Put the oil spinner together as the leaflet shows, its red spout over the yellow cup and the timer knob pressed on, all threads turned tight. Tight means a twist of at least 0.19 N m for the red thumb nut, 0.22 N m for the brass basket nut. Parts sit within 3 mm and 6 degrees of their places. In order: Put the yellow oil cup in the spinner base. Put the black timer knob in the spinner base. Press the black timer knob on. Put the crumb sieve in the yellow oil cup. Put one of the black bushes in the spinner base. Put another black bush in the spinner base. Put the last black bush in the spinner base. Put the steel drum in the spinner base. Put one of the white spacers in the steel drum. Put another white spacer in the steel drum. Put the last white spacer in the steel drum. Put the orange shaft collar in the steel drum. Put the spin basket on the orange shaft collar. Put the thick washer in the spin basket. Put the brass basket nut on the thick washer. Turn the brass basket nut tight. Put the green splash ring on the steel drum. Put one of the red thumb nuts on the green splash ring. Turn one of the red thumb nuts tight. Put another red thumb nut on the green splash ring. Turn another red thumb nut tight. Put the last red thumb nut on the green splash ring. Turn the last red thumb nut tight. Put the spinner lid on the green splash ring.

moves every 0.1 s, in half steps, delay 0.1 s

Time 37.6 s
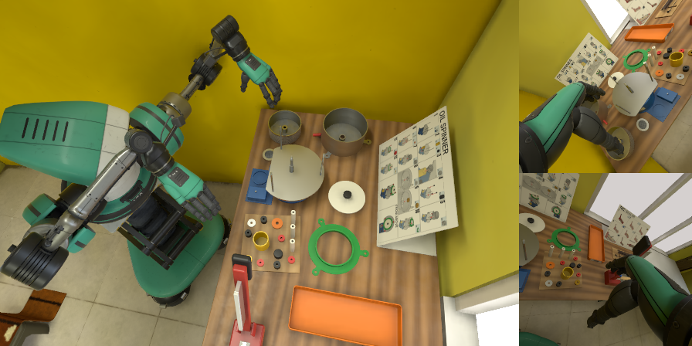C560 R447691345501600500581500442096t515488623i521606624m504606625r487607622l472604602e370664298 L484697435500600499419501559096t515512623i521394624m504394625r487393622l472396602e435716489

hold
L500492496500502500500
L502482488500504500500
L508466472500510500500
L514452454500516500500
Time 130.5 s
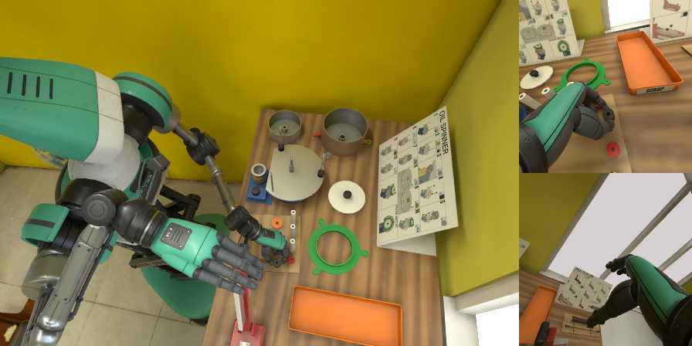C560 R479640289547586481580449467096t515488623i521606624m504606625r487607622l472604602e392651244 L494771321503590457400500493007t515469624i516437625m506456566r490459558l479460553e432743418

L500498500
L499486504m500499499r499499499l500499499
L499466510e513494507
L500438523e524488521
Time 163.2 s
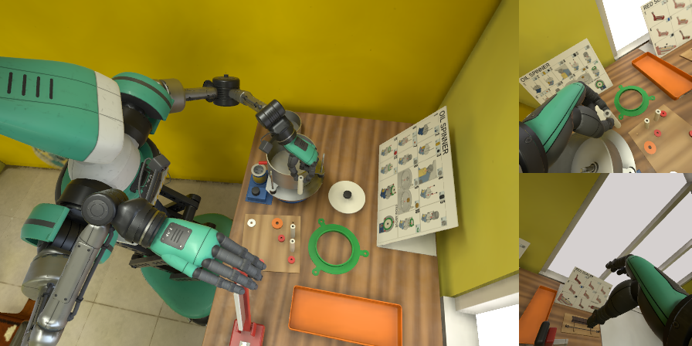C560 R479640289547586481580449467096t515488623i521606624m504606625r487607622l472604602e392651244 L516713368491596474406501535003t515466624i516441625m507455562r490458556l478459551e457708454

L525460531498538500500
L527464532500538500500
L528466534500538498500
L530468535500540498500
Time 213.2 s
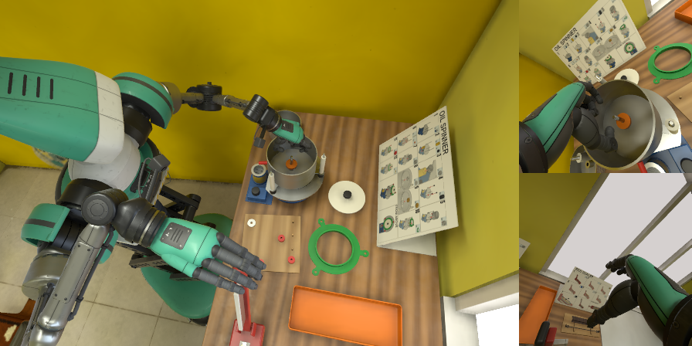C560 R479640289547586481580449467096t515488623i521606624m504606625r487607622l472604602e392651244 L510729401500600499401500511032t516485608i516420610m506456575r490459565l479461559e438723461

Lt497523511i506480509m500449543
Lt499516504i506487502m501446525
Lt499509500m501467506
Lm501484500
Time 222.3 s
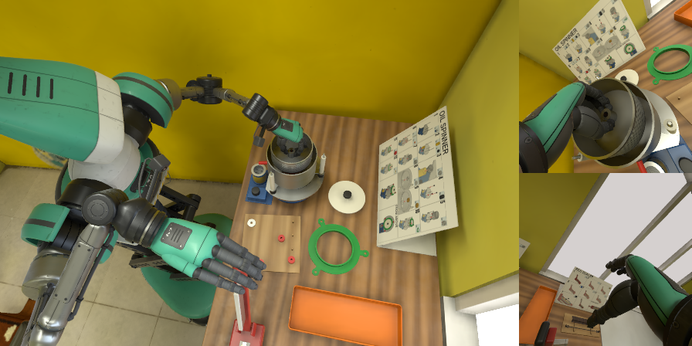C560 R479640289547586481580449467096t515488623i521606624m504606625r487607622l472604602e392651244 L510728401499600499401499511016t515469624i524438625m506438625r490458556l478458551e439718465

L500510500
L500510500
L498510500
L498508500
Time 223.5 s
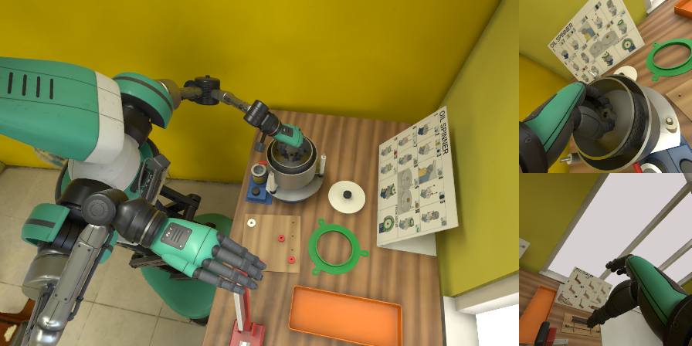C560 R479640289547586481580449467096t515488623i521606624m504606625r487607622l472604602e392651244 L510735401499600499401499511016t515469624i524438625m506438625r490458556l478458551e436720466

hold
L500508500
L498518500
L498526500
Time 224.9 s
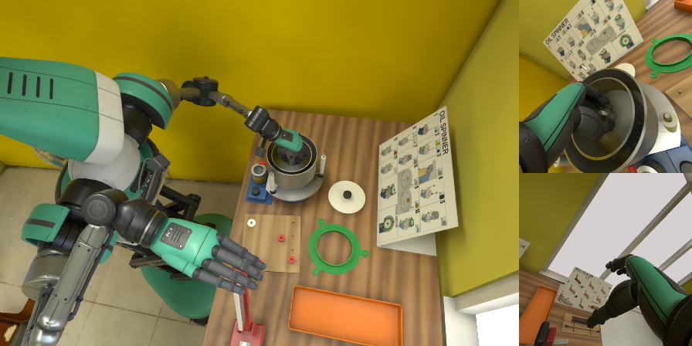C560 R479640289547586481580449467096t515488623i521606624m504606625r487607622l472604602e392651244 L510741401499600499401500511017t515470624i524438625m506437625r490458556l478458551e434721467

L500494500t500501500i500498500m500498500
L500484500t500502500i500497500m500497500
L500460500t500506500i500494500m500494500r500500503l501502502
L500442500r500501504l500501503
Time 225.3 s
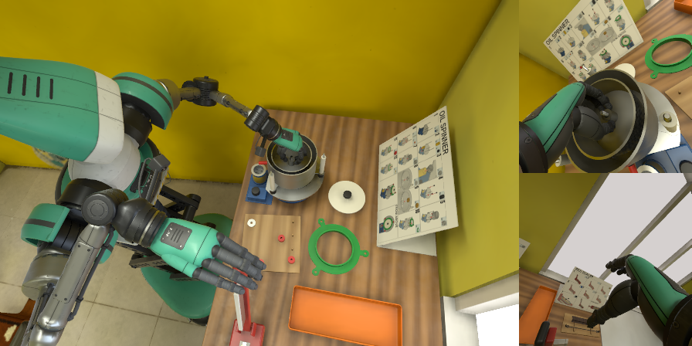C560 R479640289547586481580449467096t515488623i521606624m504606625r487607622l472604602e392651244 L510740401499600499401500511022t515472624i524435625m506435625r490458556l478458551e434721466

L500438500r500503504l501502506
L498448500r500501505l500501504
L498470500
L500488500r500500504l500500502
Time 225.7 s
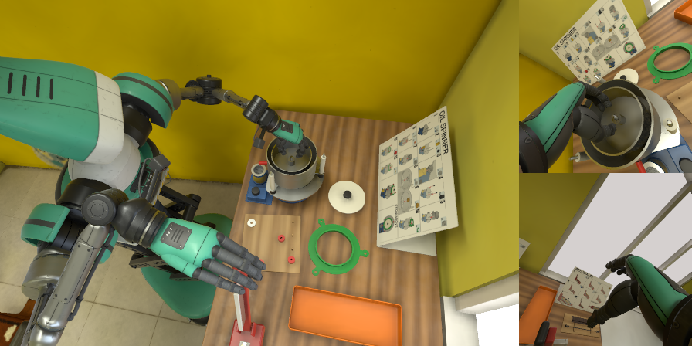C560 R479640289547586481580449467096t515488623i521606624m504606625r487607622l472604602e392651244 L510728401500600499401500511032t515477624i524430625m506430625r490460561l478460556e439718465

Lr500500502
Lr500500502
Ll501500501
Lt500501500i499498500
Lt500508501i498489502m499509495
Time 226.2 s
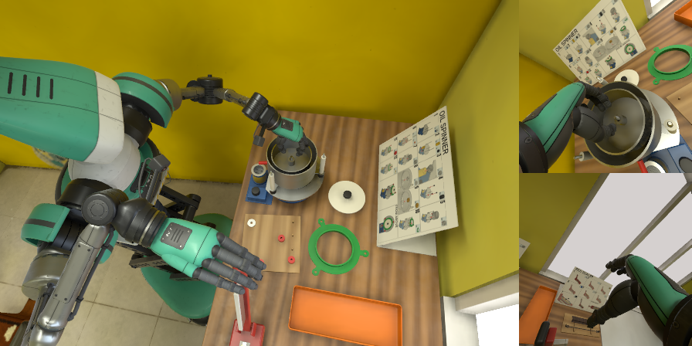C560 R479640289547586481580449467096t515488623i521606624m504606625r487607622l472604602e392651244 L510727401499600499401499511032t515477624i524430625m506430625r490460565l479460559e440718465

Lt499521502i496477502m499522478
Lt500529500i496471499m500526459
Lt500526497i494477496m500516461l500501501
Li497488497m501503474
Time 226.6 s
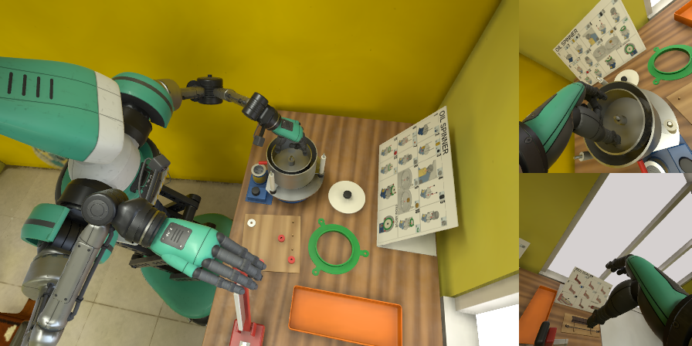C560 R479640289547586481580449467096t515488623i521606624m504606625r487607622l472604602e392651244 L510727401499600499401499511058t515502626i520402626m505456592r490459566l479460559e440718465

Li496496498m501500489
hold
Lm500500498
hold
hold
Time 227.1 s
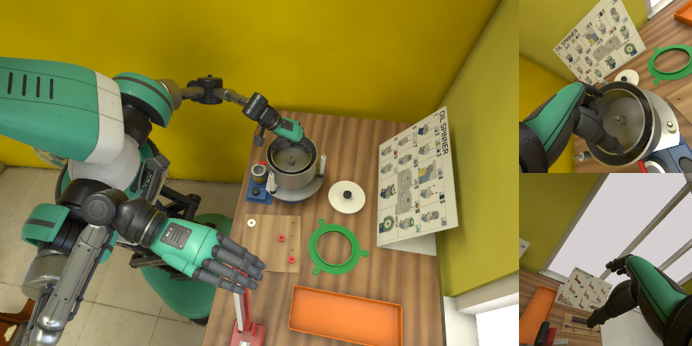C560 R479640289547586481580449467096t515488623i521606624m504606625r487607622l472604602e392651244 L510727401499600499401499511072t515512623i515395624m506456574r490460566l479461560e440718465

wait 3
L493488494500504500500t500495502i500512502
L484476483500508500500t500489502i500517499
L468460465500514500500t500488501i500516495
L451452448500520500500t500489500i500512487
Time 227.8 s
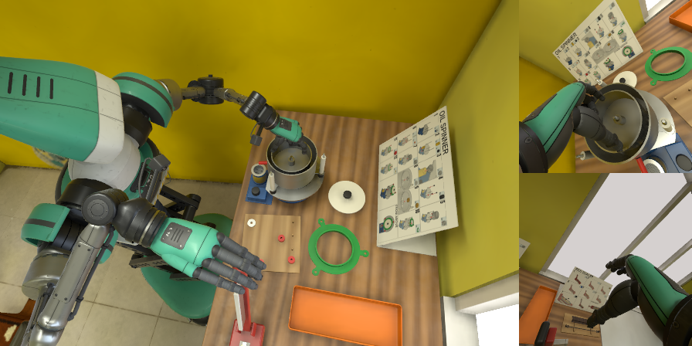C560 R479640289547586481580449467096t515488623i521606624m504606625r487607622l472604602e392651244 L508724399499600499401500514058t515506625i515410624m506456574r490460566l479461560e440718464

L438454437500524500500i501511485
L432466429500526500500t500497497i501510489
L429486424500528500500t501493492i501503495e525496475
L427504423500528502500t501488484i500502499e521492483
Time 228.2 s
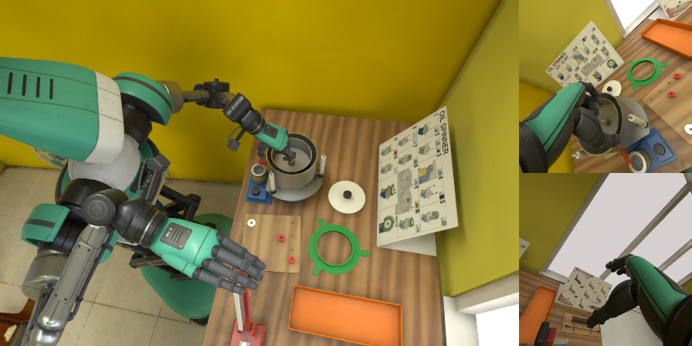C560 R479640289547586481580449467096t515488623i521606624m504606625r487607622l472604602e392651244 L496716385500600500405500531040t515496623i516424608m506456574r490460566l479461560e446718459

L430528428500526502500t500490485i500502500e508504485
L434548434498526501500t500492491i500501500e494522484
L445568442498528500500t499501503i500504499l500499499
L453582451500528500500t500500499i500501500l500499500
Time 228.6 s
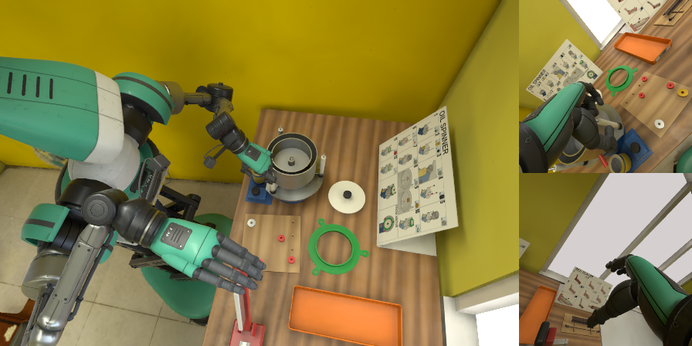C560 R479640289547586481580449467096t515488623i521606624m504606625r487607622l472604602e392651244 L482723371500600500412500548027t516483608i516426608m506456574r490460566l479461560e448719455

L462592461500526500500t500499497
L469600469498526501500e450532516
L477606478498526501500t501498498i500499500e447528522
L482608483498526500500t501498500
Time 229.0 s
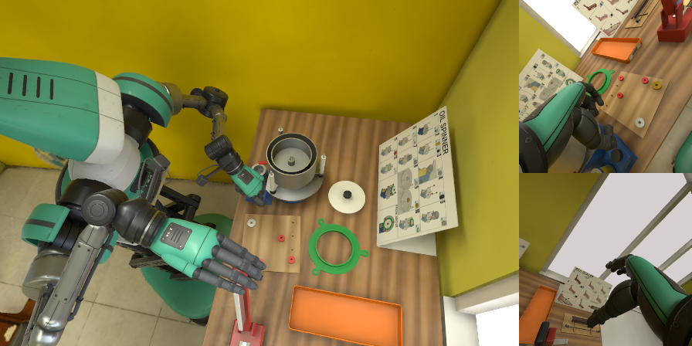C560 R479640289547586481580449467096t515488623i521606624m504606625r487607622l472604602e392651244 L475742363499600500423500564025t516482607i516427608m506456574r490460566l478460560e441725456

L488610489500526498500
L492610492498526500500t500499500
L495606495498524500500
L499596498498522500500
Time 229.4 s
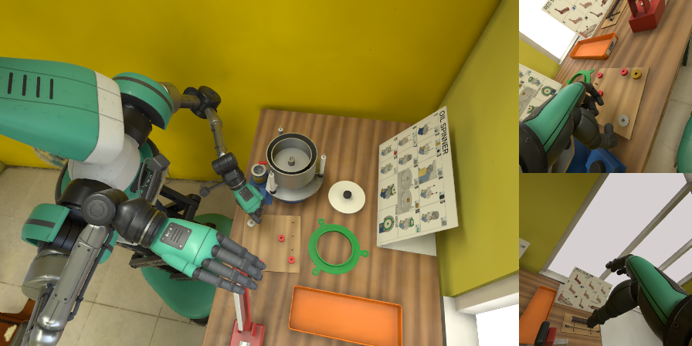C560 R479640289547586481580449467096t515488623i521606624m504606625r487607622l472604602e392651244 L473764360499600499436500577024t517480607i517426608m506456574r490460566l478460560e433728460

L498572500500516500500
L500548502500510500500
L502522500
hold
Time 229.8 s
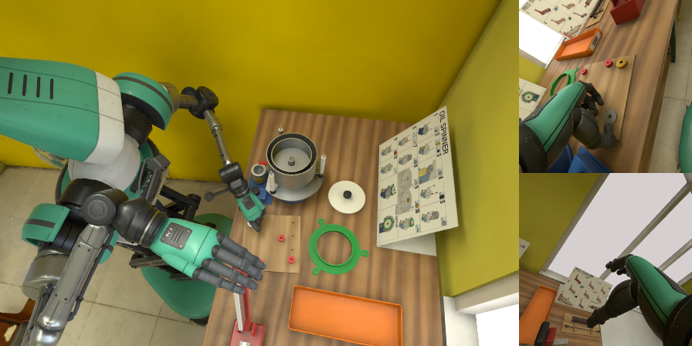C560 R479640289547586481580449467096t515488623i521606624m504606625r487607622l472604602e392651244 L472777360499600499444500583024t517480606i517426608m506456574r490460566l478460560e430729461

L500500500
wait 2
L500508500
L500518500500500498500
L498524500
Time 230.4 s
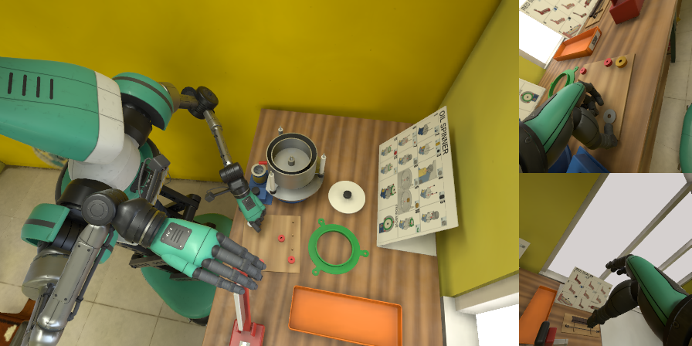C560 R479640289547586481580449467096t515488623i521606624m504606625r487607622l472604602e392651244 L472778360500600499444500583024t517480606i517426608m506456574r490460566l478460560e430729461

L498522501
L500514502
L500504500
hold
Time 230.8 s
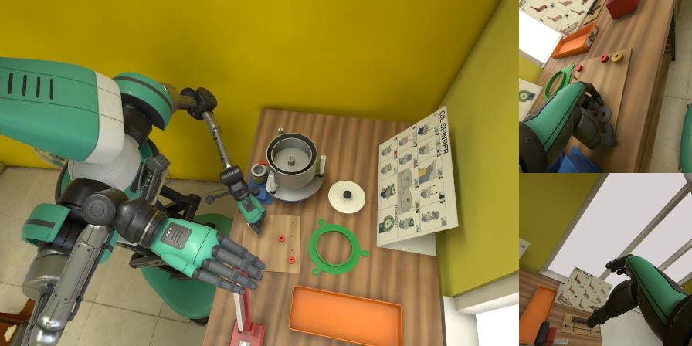C560 R479640289547586481580449467096t515488623i521606624m504606625r487607622l472604602e392651244 L472782360500600499444501583024t517480606i517426607m506456574r490460566l478460560e429730460

hold
Lt500496500i500504501
hold
Lt500496500i500505500
Lt501497500i501505500
Li501505500
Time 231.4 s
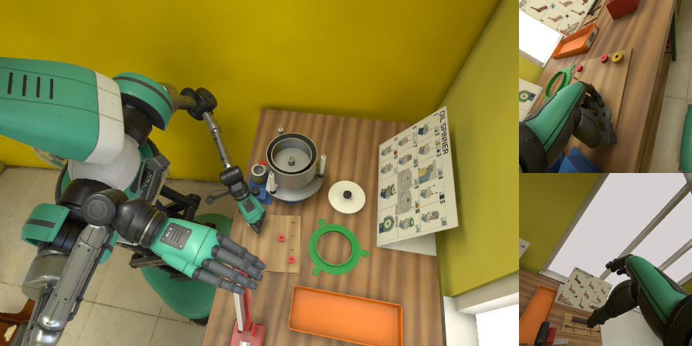C560 R479640289547586481580449467096t515488623i521606624m504606625r487607622l472604602e392651244 L472782360500600499444501583018t517476606i517430608m506456574r490460566l478460560e429730460

Lt500498500i500505500
Lt500497500i500502500
Lt500500499
Lt500498498i501503498m500500498r500500498l501500498
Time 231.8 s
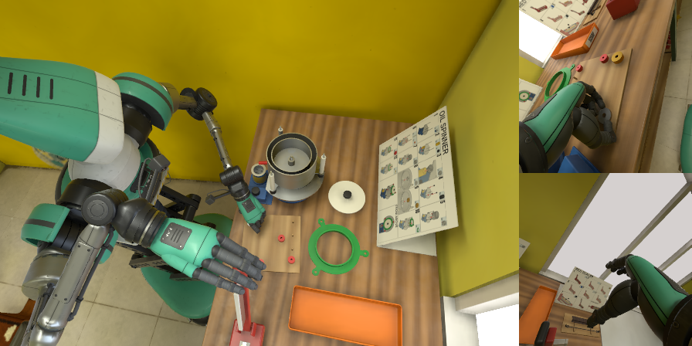C560 R479640289547586481580449467096t515488623i521606624m504606625r487607622l472604602e392651244 L472782360500600499444501583014t517474607i517434608m506456574r490460566l478460560e429730460

Lt500496498i501505498m500500497r500500497
L500494500m500500497l501500497
L500486500t500495499i500506499m500500497r500500497
L502478500m500500497r500500497l500500498
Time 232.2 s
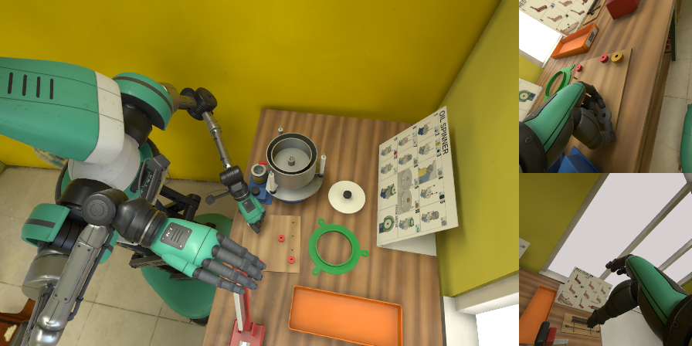C560 R479640289547586481580449467096t515488623i521606624m504606625r487607622l472604602e392651244 L472782360500600500444500583014t517474606i518434607m506456571r490460563l479460557e429730460

L500474500t500495498i501507498m500500497r500500497l500500498
L500478500m500500497r500500497l500500498
hold
Lm500500497r500499497l500499498
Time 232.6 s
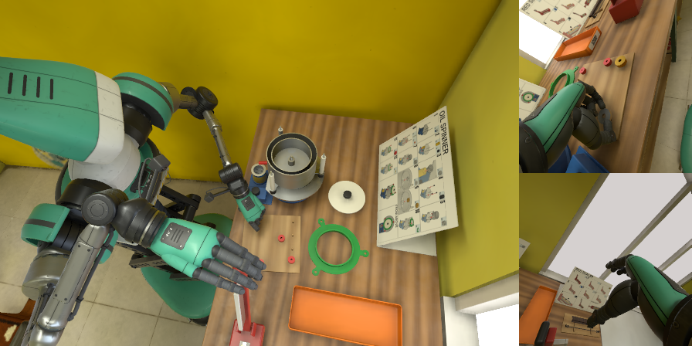C560 R479640289547586481580449467096t515488623i521606624m504606625r487607622l472604602e392651244 L472777360501600499444501583013t517474607i517435608m506456567r490460560l479460555e430729461

hold
Lm500500497l500499498
L500498500
L500484500500502500500m500499498r499499499l500499499
L501466502
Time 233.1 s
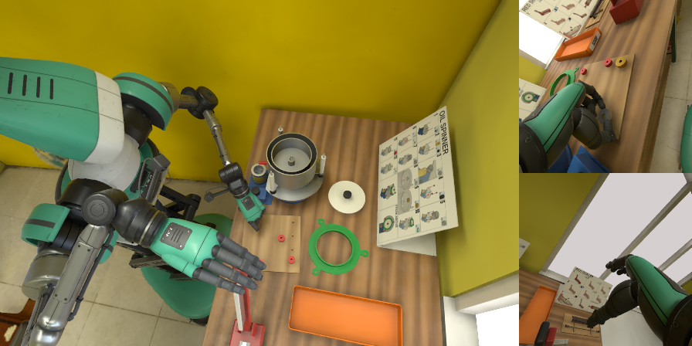C560 R479640289547586481580449467096t515488623i521606624m504606625r487607622l472604602e392651244 L472777360500600500444501583013t517473607i517435608m506456563r490459557l478459552e430729461

L503438503500504500500
L503412503500504500500r500499499
L507396506500504500500
L510390509500506500500
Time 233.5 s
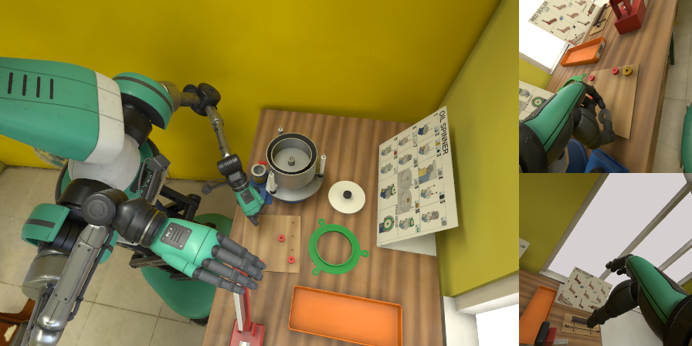C560 R479640289547586481580449467096t515488623i521606624m504606625r487607622l472604602e392651244 L473763360501600499446501584013t517473607i517435608m506455562r490458556l478458551e433726462

L513390514
L516392519500506502500
L523396524500506502500
L531398531500506500500
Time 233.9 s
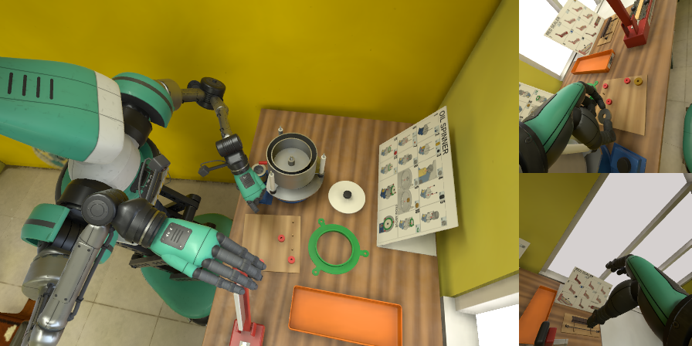C560 R479640289547586481580449467096t515488623i521606624m504606625r487607622l472604602e392651244 L475741364500600499450501586013t517473607i517435608m506455562r490457556l478458551e440720463

L541406540502506500500
L549418550501506502500
L559438559500506502500
L566456566500504500500
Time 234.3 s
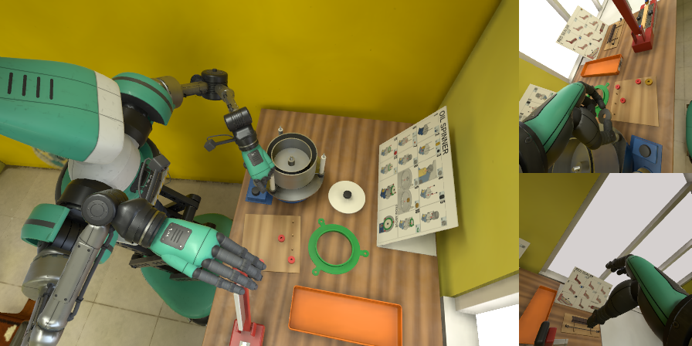C560 R479640288547586481580449467096t515488623i521606624m504606625r487607622l472604602e392651244 L483723372500600499453501589013t517473607i517435608m506455562r490457556l478458551e445712465

L572480574500504500500
L573502577500506500500
L574526575500506500500
L569540569500506500500
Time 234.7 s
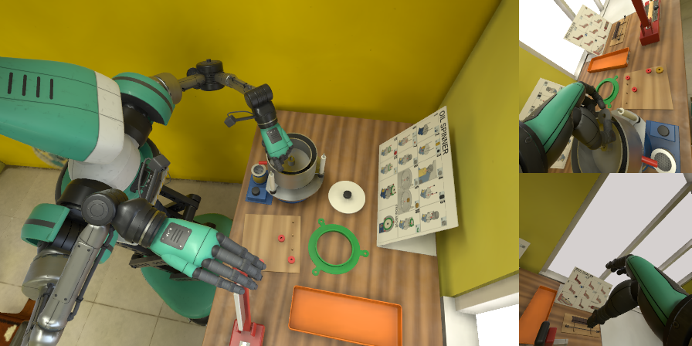C560 R479640289547586481580449467096t515488623i521606624m504606625r487607622l472604602e392651244 L498720387500600499457501590013t517473607i517435608m506455562r490457556l478458551e442706471

L559554559
L548560547502504500500
L529550530
L514534516
